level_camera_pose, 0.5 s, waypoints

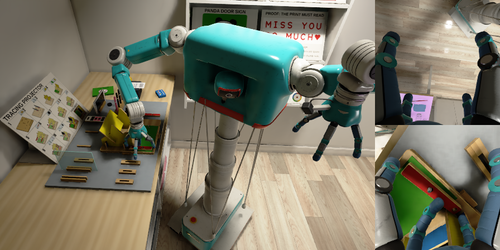R -219 807 818, -3 100 0, -100 -3 4, 119, tips 0 -72 122, 86 0 115, 0 61 123, 3 0 111. L 361 398 433, 0 100 0, -78 0 62, 126, tips 0 73 123, 73 0 123, 0 -73 123, -73 0 123. Base. Camera 862, 1 63 77, 100 -2 0
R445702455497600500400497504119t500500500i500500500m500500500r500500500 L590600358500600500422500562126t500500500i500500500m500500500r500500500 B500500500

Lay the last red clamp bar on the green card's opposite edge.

R445682455497600500400497504072t500529501i462500508m500479500r469500512
